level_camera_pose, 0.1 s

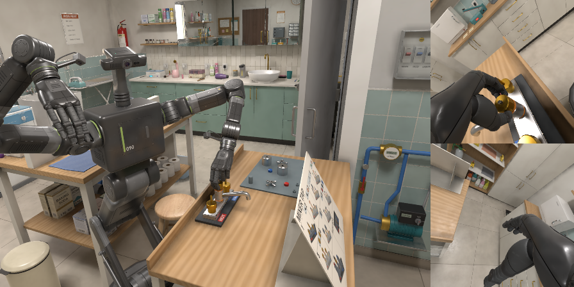R -367 238 699, 0 100 0, 72 0 -69, 96, tips 15 -12 123, 21 106 124, 4 106 125, -13 107 122, -28 104 102. L -10 588 1030, -2 100 -4, 39 5 92, 27, tips 15 -26 124, 23 -68 125, 6 -68 125, -10 -43 56, -22 -42 51. Base. Camera 703, -1 37 93, 100 4 0
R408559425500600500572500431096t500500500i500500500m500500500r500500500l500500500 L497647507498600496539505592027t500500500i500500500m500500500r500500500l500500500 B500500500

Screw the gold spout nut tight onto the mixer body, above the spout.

R408560425500600500572500431096 L497647507496600497566505575012t502471490i498515496m500514494r500501500l501501500
